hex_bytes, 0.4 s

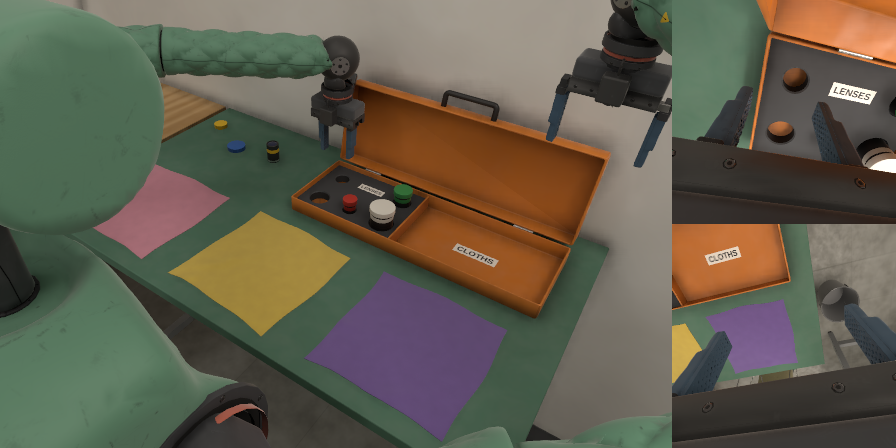R 373 374 651, 0 100 0, 82 0 -57, 110. L 10 613 1034, 1 100 0, 82 -1 -57, 59. Camera 714, 1 63 78, 100 -1 0

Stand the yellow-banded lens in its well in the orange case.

7FD7F57FB80080080000080140D80380080080076D
